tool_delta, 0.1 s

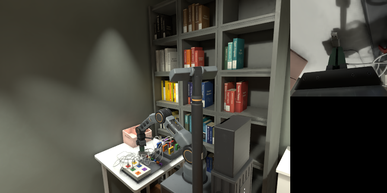R -73 729 1355, 0 100 0, 37 0 -93, 3. Base. Camera 762, -1 18 98, 100 6 0

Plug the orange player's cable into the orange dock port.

R494483511500500496499 B500500500
